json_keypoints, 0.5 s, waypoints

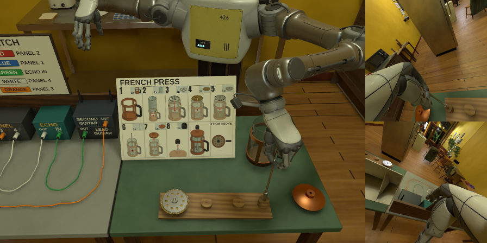R 382 -412 325, 0 0 -100, 100 0 0, 104, tips 9 -10 133, 25 112 135, 7 113 135, -11 113 131. L 710 299 214, 2 2 -100, -70 -71 -3, 0, tips 18 -42 122, 20 -57 123, 7 -47 69, -11 -45 61. Base. Camera 1242 217 803, -71 -23 -67, -30 95 -2
{"right": {"points": [382.5, -411.7, 445.3, 320.4, -411.6, 325.4, 444.1, -411.5, 325.1], "thumb": [8.8, -10.0, 133.1], "index": [24.9, 112.2, 134.9], "middle": [6.5, 112.7, 135.3], "ring": [-11.4, 113.1, 131.3]}, "left": {"points": [706.6, 296.3, 334.0, 702.5, 291.8, 213.7, 716.6, 306.0, 214.4], "thumb": [18.2, -41.8, 121.9], "index": [19.7, -57.3, 123.2], "middle": [7.0, -47.0, 69.5], "ring": [-10.9, -44.9, 61.3]}, "base": [0.0, 0.0, 0.000]}

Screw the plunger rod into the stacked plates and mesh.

{"right": {"points": [382.9, -412.7, 444.8, 320.7, -412.3, 325.0, 444.4, -412.3, 324.7]}, "left": {"points": [736.2, 205.2, 352.3, 730.3, 202.7, 232.0, 744.4, 216.9, 232.7], "thumb": [21.3, -66.8, 108.8], "index": [24.5, -35.3, 107.7], "middle": [7.1, -48.6, 68.0], "ring": [-10.9, -46.4, 60.2]}, "base": [0.0, -0.1, 0.000]}
